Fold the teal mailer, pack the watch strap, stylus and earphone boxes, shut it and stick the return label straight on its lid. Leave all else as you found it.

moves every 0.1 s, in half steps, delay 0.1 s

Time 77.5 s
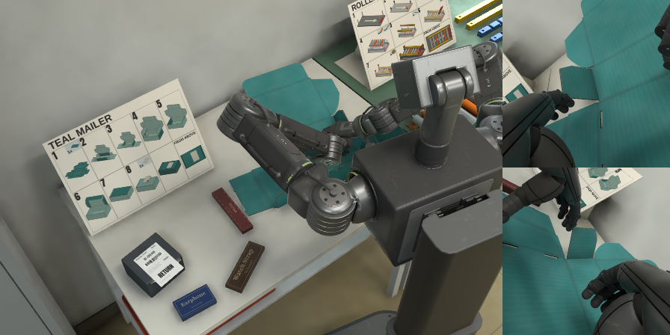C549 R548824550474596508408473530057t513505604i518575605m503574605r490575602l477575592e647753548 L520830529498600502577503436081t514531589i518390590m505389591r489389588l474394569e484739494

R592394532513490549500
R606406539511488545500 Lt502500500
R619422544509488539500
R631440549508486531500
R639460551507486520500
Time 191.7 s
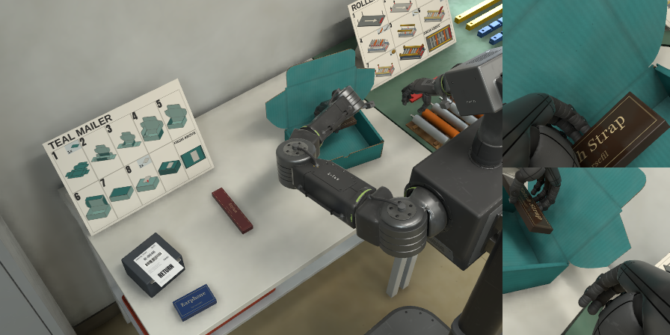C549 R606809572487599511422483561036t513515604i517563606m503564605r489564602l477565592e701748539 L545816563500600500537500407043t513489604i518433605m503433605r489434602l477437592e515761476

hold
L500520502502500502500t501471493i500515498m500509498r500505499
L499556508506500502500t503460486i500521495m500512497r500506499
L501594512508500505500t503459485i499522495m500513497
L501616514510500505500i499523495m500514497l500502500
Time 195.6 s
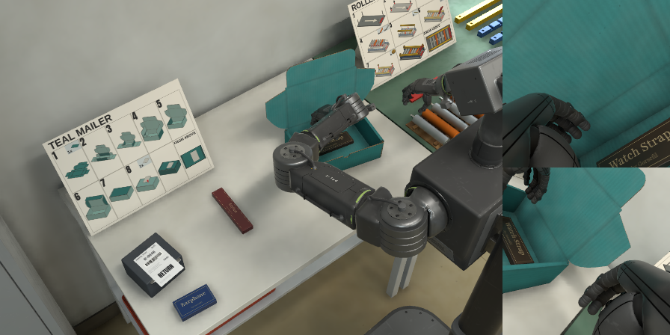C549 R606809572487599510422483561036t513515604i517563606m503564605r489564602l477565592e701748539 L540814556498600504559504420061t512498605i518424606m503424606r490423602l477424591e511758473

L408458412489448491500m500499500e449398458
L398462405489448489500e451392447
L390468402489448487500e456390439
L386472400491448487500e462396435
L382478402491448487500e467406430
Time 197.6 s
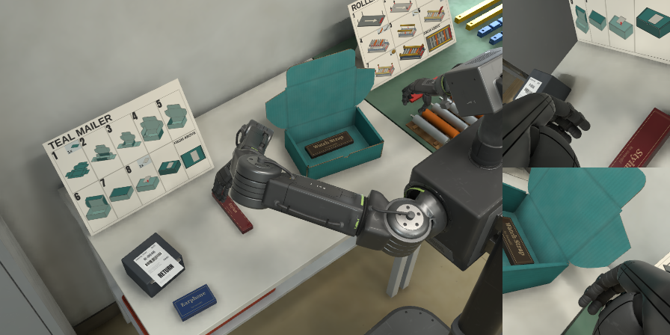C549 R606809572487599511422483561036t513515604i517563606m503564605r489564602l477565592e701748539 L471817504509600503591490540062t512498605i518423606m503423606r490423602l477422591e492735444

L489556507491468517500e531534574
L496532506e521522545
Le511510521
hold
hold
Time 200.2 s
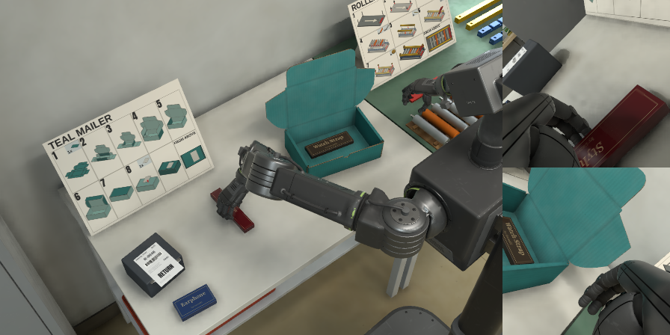C549 R606809572487599511422483561036t513515604i517563606m503564605r489564602l477565592e701748539 L469842506500600500583500555031t514481604i518438605m503438605r489439602l477441592e499751460

Lm501505499
hold
hold
L500474498
L500446498500502500500
L500414498500516500500
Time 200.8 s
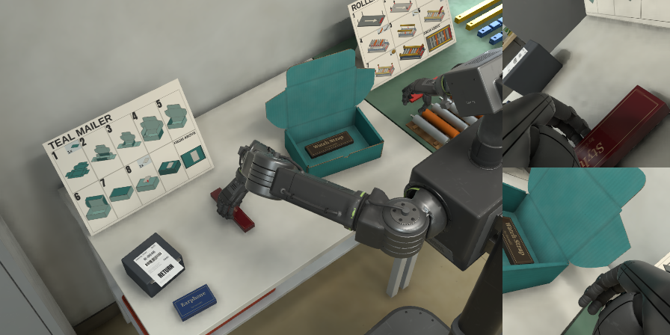C549 R606809572487599511422483561036t513515604i517563606m503564605r489564602l477565592e701748539 L469840506500600500583500555031t514482604i517438605m504439605r489440602l477441592e499751460

L502394496500530500500t499483496m500504499
L502388494500544500500e478410446
L504390494500550498500e482410443
L508402495500552498500
L512414495500552498500
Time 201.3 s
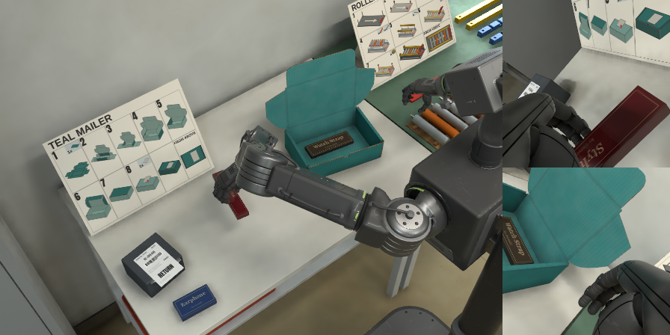C549 R606809572487599511422483561036t513515604i517563606m503564605r489564602l477565592e701748539 L469821506500600500594500535031t513482604i517438605m503439605r489440602l477441592e495737452

L518426497500552500500
L522436499500554500500
L528448502500554500500
L532456506500554500500e491486455
L539466513500552500500e491494459
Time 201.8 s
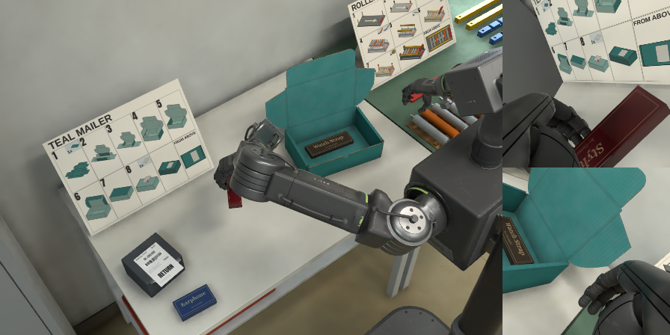C549 R606809572487599511422483561036t513515604i517563606m503564605r489564602l477565592e701748539 L473808506500600500600500500031t513482604i517438605m503439605r489440602l477441592e493726441

L547474519500552500500
L554482526500552498500t498483496i501510498e493510482
L564488532500554498500e495514492
L574496539500554498500e496520504
L583502548500554500500e497526516
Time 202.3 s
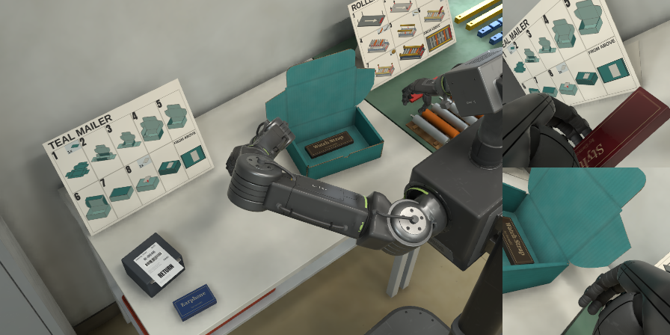C549 R606809572487599511422483561036t513515604i517563606m503564605r489564602l477565592e701748539 L483804511500600500594500466031t512482604i518439605m503439605r489439602l477441592e491726435

L594508556500552500500
L606514565500552500500
L615518574502552500500
L621520580502550498500e527514582
L623524582502546498500t501483495i499509498e534514590
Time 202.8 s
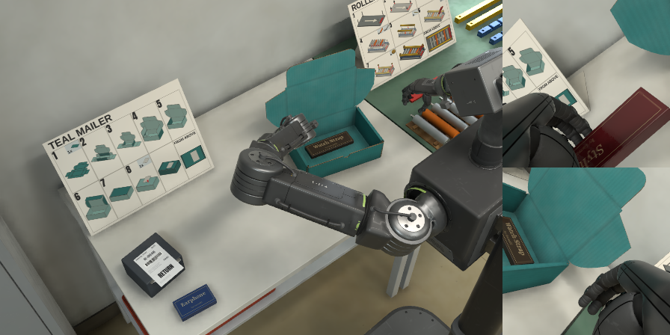C549 R606809572487599511422483561036t513515604i517563606m503564605r489564602l477565592e701748539 L502806523500600499576500435031t512482604i518439605m503439605r489439602l477441592e492730442

L625524584500542498500e542514595
L625526584502540498500e549522600
L625526584502538500500e556526598
L625526584502536500500e562530596
L623526584502534500500e564542590
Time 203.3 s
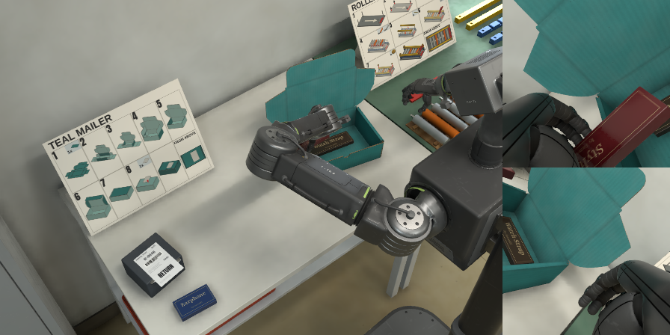C549 R606809572487599511422483561036t513515604i517563606m503564605r489564602l477565592e701748539 L525811540500600499555499417031t512482604i518439605m503439605r489439602l477441592e500733461

L623526586502532498500e567554585
L617524582502528498500
L586516560502520498500
L550508533
L521502511
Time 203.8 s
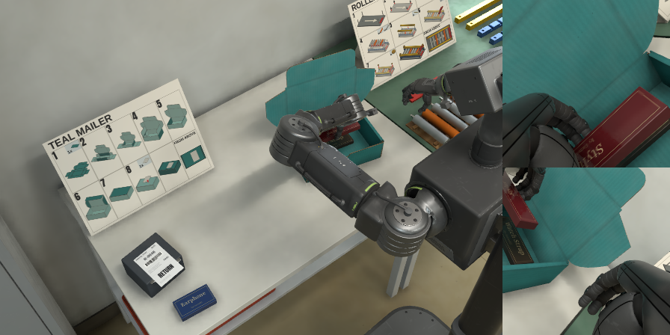C549 R606809572487599511422483561036t513515604i517563606m503564605r489564602l477565592e701748539 L547816555500600499538499408031t512482604i518439605m503439605r489439602l477441592e513741477

L506500500
hold
hold
L505538490498500500500t502478495i500511498m500505499r501505499
L509576483494500498500t504466487i500519495m500509498r501507498
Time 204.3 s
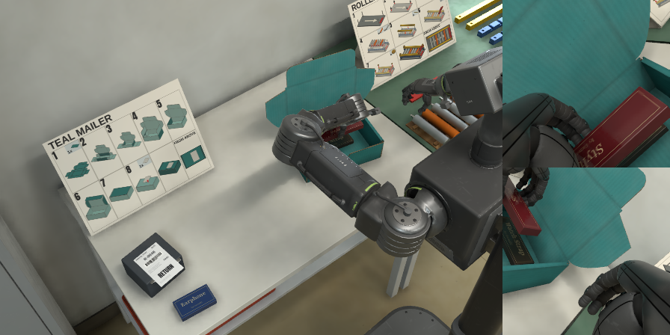C549 R606809572487599511422483561036t513515604i517563606m503564605r489564602l477565592e701748539 L548816556500600500537500407031t512482604i518439605m503439605r489439602l477441592e514742478

L513610479492502497500t505459481i499523493m500512497r501508498
L513620479492502497500t504458479i499525491m500514495l500501500e518592507
L511598485l500502500e514580501
L507570488t503461481i500525492m501513496
L503546492t502464485i499521494m501511497r500506498
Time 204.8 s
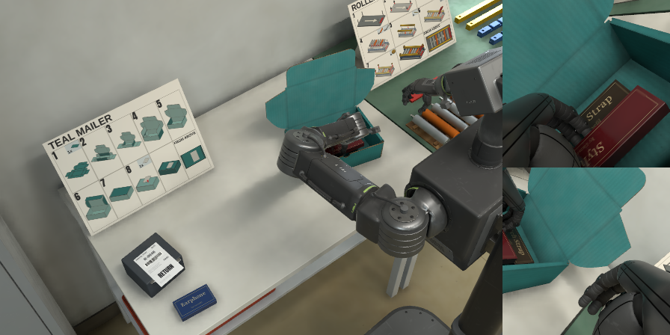C549 R606809572487599511422483561036t513515604i517563606m503564605r489564602l477565592e701748539 L550835553502600495537495407029t514481604i518439605m503439605r490440602l477442592e516755479

L500534494t501474491i499515496m500508498r500505499
L500522496t500490498i499505499m500503499r500502500
Lt500500499i500499500m499500500r500499500l500499500
Lt500501500i500498500m500498500r500498500l500498500
Li500498500m500498500r500497500l500497500
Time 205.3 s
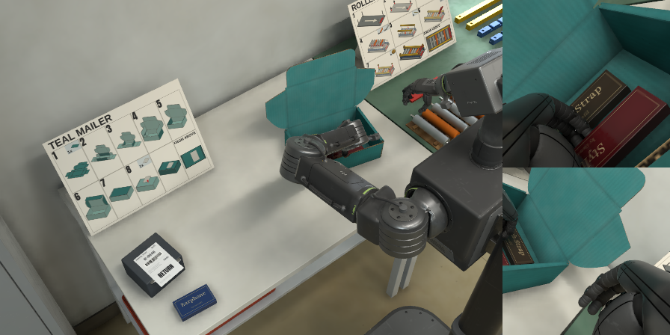C549 R606808572486599511422483561036t513515604i517563606m503564605r489564602l477565592e701748539 L551840553501600496537496407033t514484604i518438605m502439605r490440602l477443592e518760479

Lt500501500i500498500m500497500r500497500l500496500
Lt500505500i500495500m500493501r500495500l500492500
Lt499506500m501490501l500492500
Lt499504500i500498500m501488501r500497500l500494500
Lt499501500i500501500m501488501l500497500
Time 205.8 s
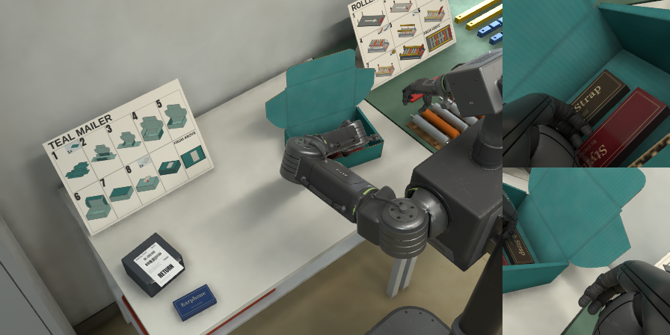C549 R606808572487599511422483561036t513515604i517563606m503564605r489564602l477565592e701748539 L551840553501600496537496407042t514489605i518432605m503436604r490434602l477433592e518761479

Lt499499500m501490501
Lt499498500m501492501
hold
Lt500499500m500496501
Lm500497501
Lm500498501
Lm500499501
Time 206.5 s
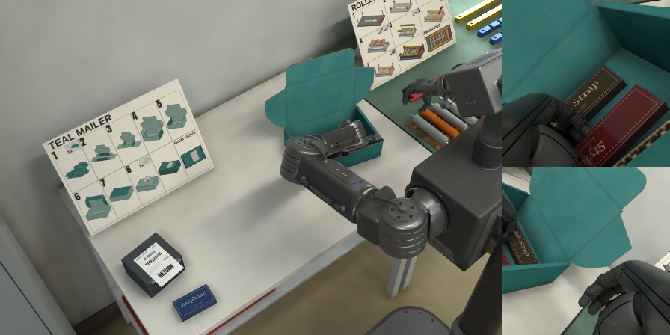C549 R606808572487599511422483561036t513515604i517563606m503564605r489564602l477565592e701748539 L551840553501600496537496407045t513488605i518433605m504428606r490433602l477432592e518761479

L498498498
L498468502m500500501
L496434506m500501500
L493402510m500503499e486440499
L491388507502500500500t500504500i500496500m500500499r500496500l500496500e480430493
L485392489514498499500t500510500i500490500m500493499r500490500l501493500e462436473
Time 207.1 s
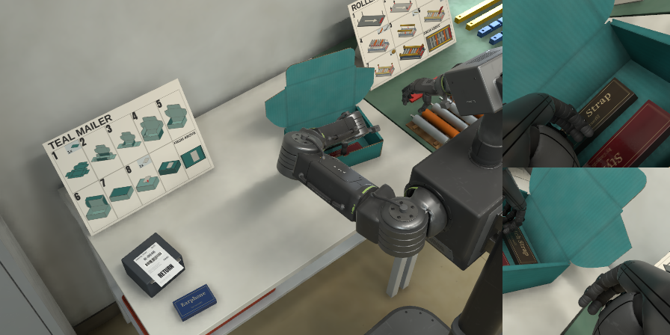C549 R606809572487599510422483561036t513515604i517563606m503564605r489564602l477565592e701748539 L550829555502600496537495407045t513489605i518433605m504429605r490432602l477430592e515753478

L474406466528496498500t500515500i499485500m500487500r500485500l501490498e441450450
L458422431538494497500t500513500i499487500r500487500l500491497
L448434402542494497500l499492497
L442446382538496497500
L436456371534496498500e413500358
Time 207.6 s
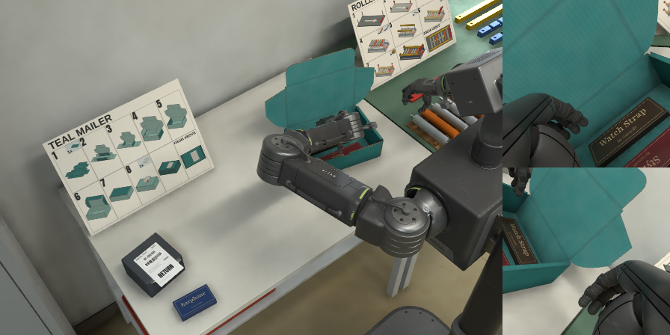C549 R606809572486599510422483561036t513515604i517563606m503564605r489564602l477565592e701748539 L543815546502599515539513409075t512504605i517416606m504417605r490416602l477418589e504747468

L435466367528496498500e428504353
L433474367524496498500e437506339
L431480367520496497500e451508332
L427484369518496499500e464508321
L416488376516496499500e478504312
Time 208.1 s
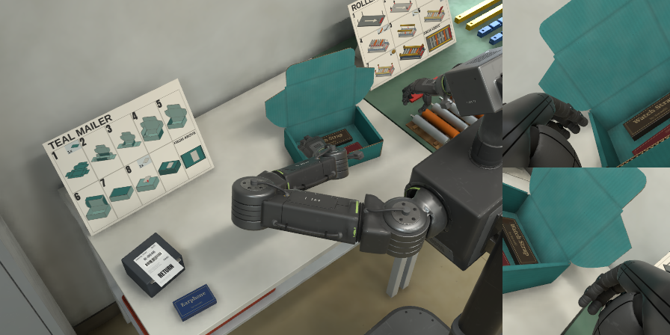C549 R606809572486599510422483561036t513515604i517563606m503564605r489564602l477565592e701748539 L530808522503594533542529414076t512505605i517416606m504416605r490416602l476416588e490748439

L408490384514496499500e497500311
L399492389510498501500
L399494393508498501500
L403494389506498500500
L412496382506498500500
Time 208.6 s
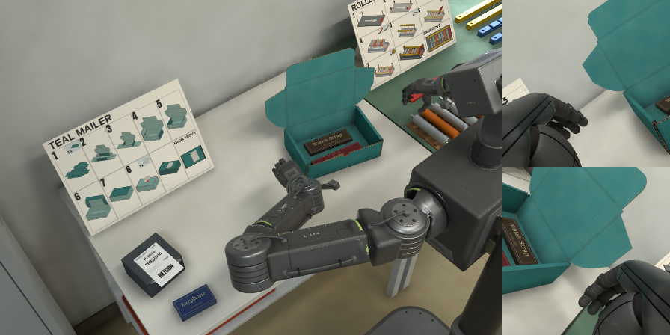C549 R606809572487599510422483561036t513515604i517563606m503564605r489564602l477565592e701748539 L510806498502591541543536418076t512505605i517416606m504416605r490416602l476416588e491748396

L422498375504496500500
L435500369
L445500364500496500500
L449502364
L441504368496496500500
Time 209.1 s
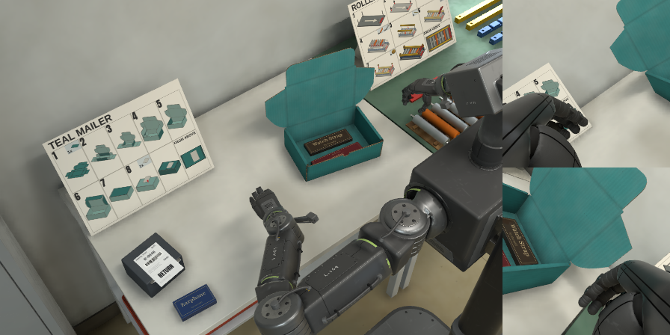C549 R606808572487599511422483561036t513515604i517563606m503564605r489564602l477565592e701748539 L498806476501590543545538419076t512505605i517416606m504416605r490416602l476416588e504749371

L428506375494496502500
L416508382492496501500
L407510388490496501500
L403514393486496501500
L401518397482498501500
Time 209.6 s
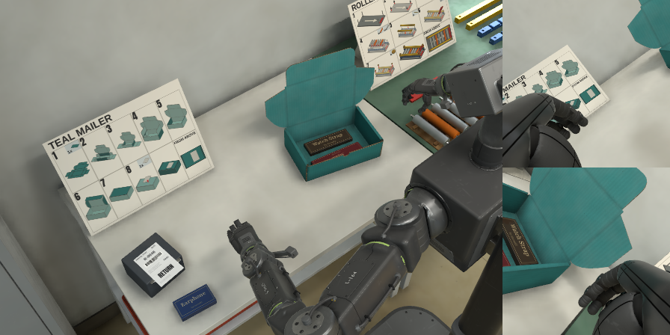C549 R606808572487599511422483561036t513515604i517563606m503564605r489564602l477565592e701748539 L483808453500592539547534418076t512505605i517416606m504416605r490416602l476416588e518739358

L398524401478496501500
L398532405474496500500
L397544415468496500500
L401556425462496499500
L411572448456494499500
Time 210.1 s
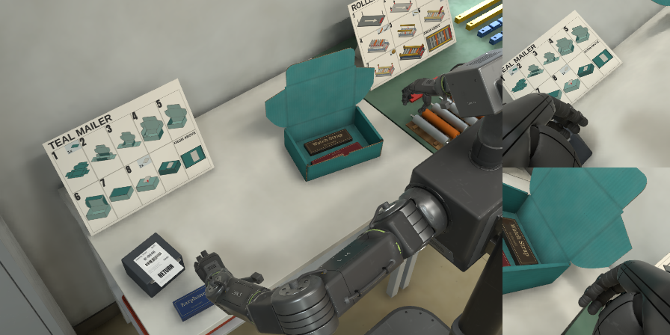C549 R606808572487599511422483561036t513515604i517563606m503564605r489564602l477565592e701748539 L463814434499597524548521415076t512505605i517416606m504416605r490416602l476416588e512725366

L428582469454494499500
L453568487464494500500
hold
hold
L500504498
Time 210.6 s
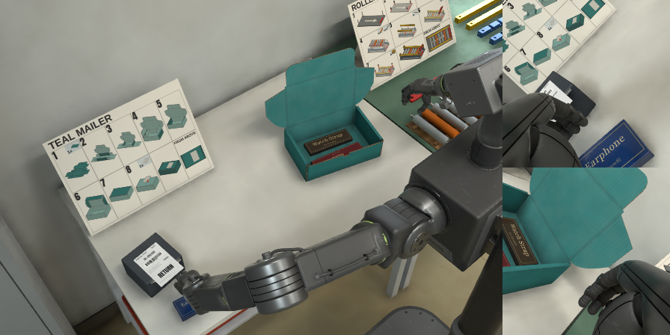C549 R606809572487599511422483561036t513515604i517563606m503564605r489564602l477565592e701748539 L451826429501600501551500414076t512505605i517416606m504416605r490416602l476416588e501726379

hold
hold
L495528508
L491552517t500499500i500501500m500501500r500501500l501501500
L489564521t500495501i500502501
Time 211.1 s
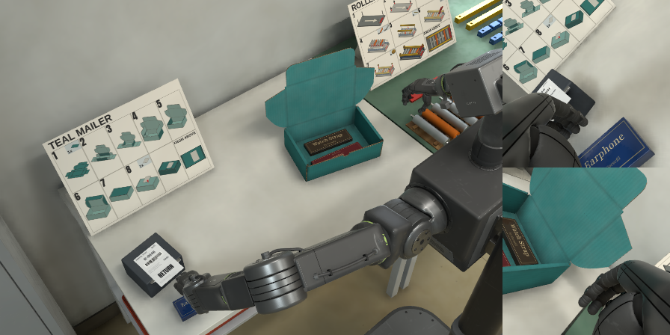C549 R606808572487599511422483561036t513515604i517563606m503564605r489564602l477565592e701748539 L451828429500600500551500414076t512505605i517416606m504416605r490416602l476416588e500727380

L487562521t500499500i500501500
L491558517t500496501i500502500m500501500
L493554512t500490501i500506501m500503500
L498538504t501482501i500507500m500505500l499497499
Li500504500
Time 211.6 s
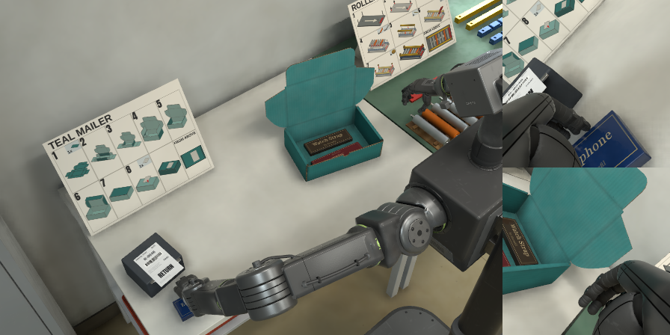C549 R606808572487599511422483561036t513515604i517563606m503564605r489564602l477565592e701748539 L449840433500600500551500414062t513496606i517424608m504419605r490417602l478420590e497739383

Lt500511498i501491497m500497500
L502504498i501486497m500502500r500502500l500503501
Lt500510499m500508500r500508500l500509503
Lt500504499m500512500r500511500l500509503
Lt500499500i500498499m499500500r500503500l500503501
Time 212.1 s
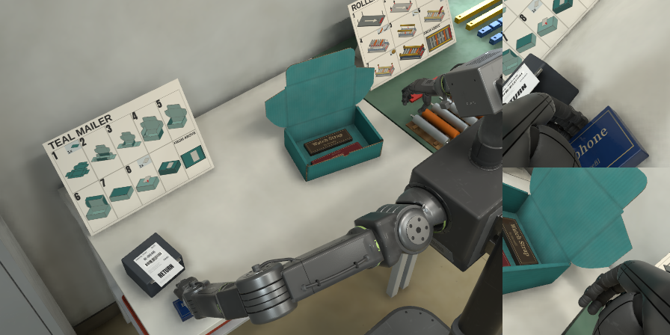C549 R606809572487599511422483561036t513515604i517563606m503564605r489564602l477565592e701748539 L448842433500600500551500414071t513504605i518413605m504427606r490424602l477425591e496742383

Lt500490501i500504501m500497500r500499500l500497499
Lt500483501i500509502m500499500r500499500l500497499
Lt500480500i500508501m500503499
Lt500505499i500494499m500502500l500504501
Lt500505499
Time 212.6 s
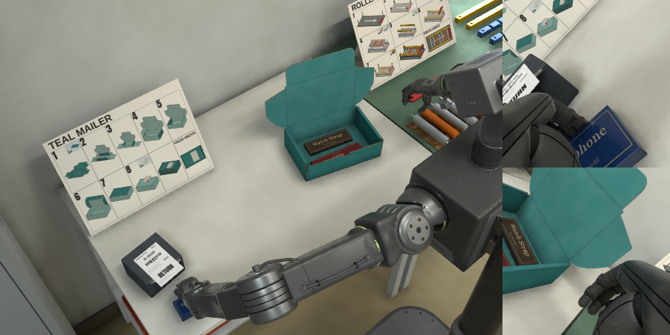C549 R606808572487599511422483561036t513515604i517563606m503564605r489564602l477565592e701748539 L449842433500600500551500414054t513492606i518423607m503426605r490424602l477423591e496742383

Lt500497500i500496499m500502500l500499500
Lt501486499i500503500m500504499r500501500l500498500
Lt501483499i500506501m500506499
Li500505500m500508499r500502500l500502501
Lt500486498i500504500m500509499r500503500l500503500
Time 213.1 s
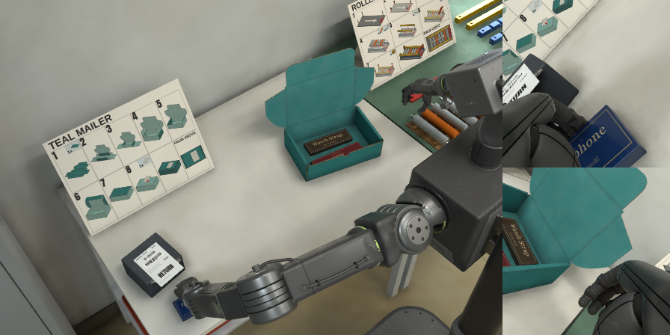C549 R606808572487599511422483561036t513515604i517563606m503564605r489564602l477565592e701748539 L449842433500600500551500414053t513491605i518423607m503427605r490426602l477424591e496742383

Li500503500
Lt500485498l500501500
hold
hold
L504498500
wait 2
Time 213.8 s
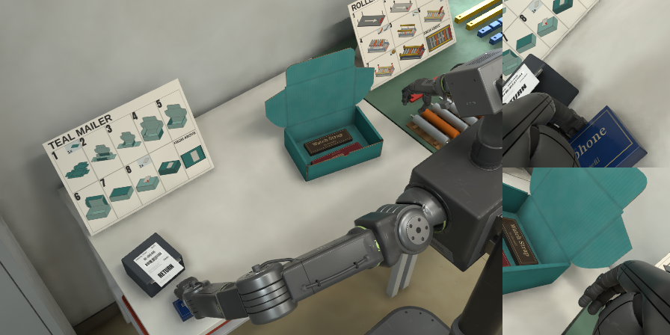C549 R606808572487599511422483561036t513515604i517563606m503564605r489564602l477565592e701748539 L449842433500600500551500414053t513492605i517424608m503428605r490427602l477427592e496742383

hold
hold
L508474495
L515448489500502500500
L527412488502502502500
L541390487504504502500
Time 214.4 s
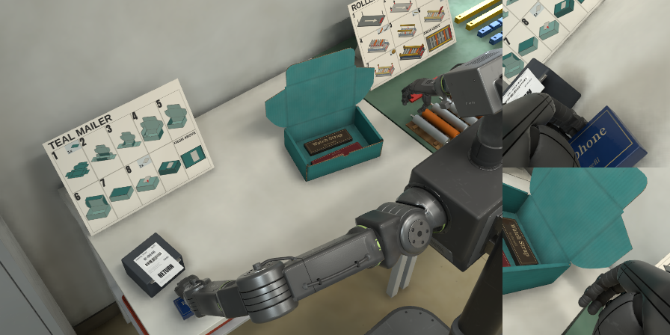C549 R606808572487599511422483561036t513515604i517563606m503564605r489564602l477565592e701748539 L450838433500600500551500414053t513492605i517424608m503428605r490428602l477427592e497739382

L556378496510504505500
L572380509514504507500
L586390530519504509500
L597406549523504512500t499485498i500501499
L604422567525506512500
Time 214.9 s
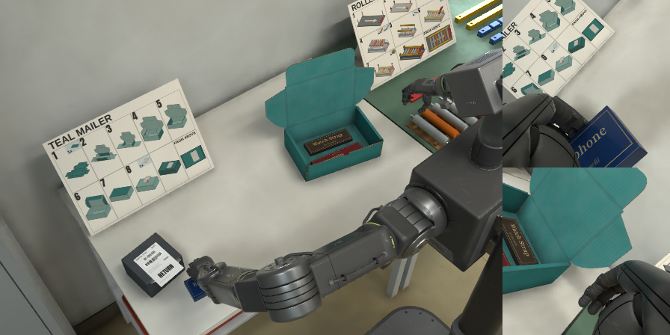C549 R606808572487599511422483561036t513515604i517563606m503564605r489564602l477565592e701748539 L463815436494599509548511413053t513492605i517424608m503428605r490427602l477427592e509721372

L605438581527506512500
L606452593525506512500
L602462601525506512500
L589470612523506510500e482570495
L570476623521506509500
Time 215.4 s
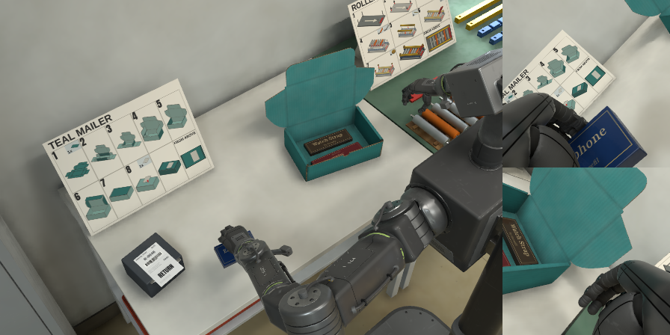C549 R606808572487599511422483561036t513515604i517563606m503564605r489564602l477565592e701748539 L482805454486596526543529415053t512492605i517424608m503428605r490427602l477427592e515730362

L555482632520506507500
L545488637516504507500
L547492637512504505500
L555496634510504505500
L568498629
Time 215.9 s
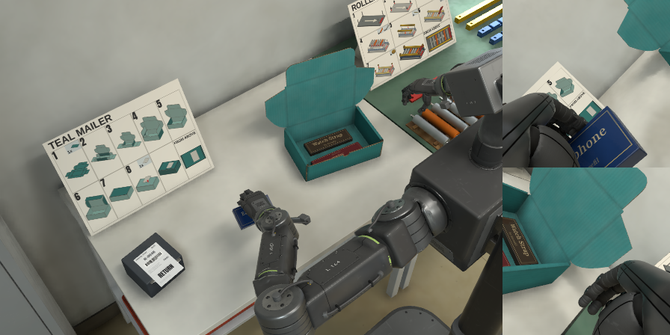C549 R606809572487599511422483561036t513515604i517563606m503564605r489564602l477565592e701748539 L490803478484592534540538416053t512492605i517424608m503428605r490427602l477427592e504743371

L580500624i500501499r500502500
L590504616500502500500
L601506609e465592638
L610508600494504498500
L618510590492504497500
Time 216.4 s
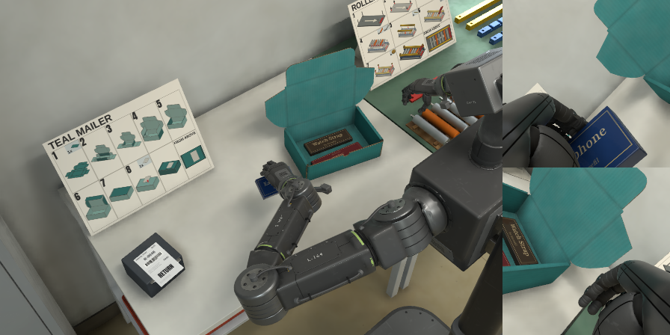C549 R606808572487599511422483561036t513515604i517563606m503564605r489564602l477565592e701748539 L508804503484592536538539416053t512492605i517424608m503428605r490428602l477427592e493765399

L614512592488504495500
L606516597486504493500
L591518610482504493500e523548668
L580520620481504491500e533532669
L572520627477504490500e543518667
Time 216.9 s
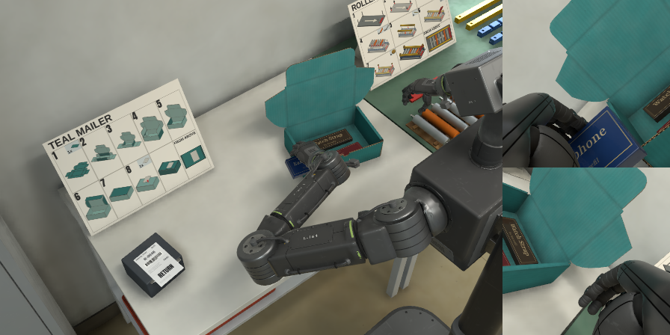C549 R606809572487599511422483561036t513515604i517563606m503564605r489564602l477565592e701748539 L527808523489596527538529412053t512492605i517424608m503428605r490428602l477427592e495777430

L570522629477502490500e549498664
L565522631475504488500e551468660
L561524632475502488500e558450654
L557526632473502488500e572450647
L554526628473502488500e583446638
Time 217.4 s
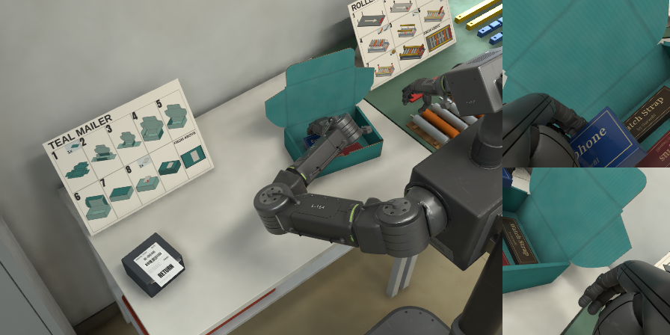C549 R606809572487599511422483561036t513515604i517563606m503564605r489564602l477565592e701748539 L539813546495599511537512408053t512492605i517424608m503428605r490428602l477427592e503775455

L540518597481502491500e569456603
hold
L507500522498500498500
Lt501484499i500500499m501507499
hold
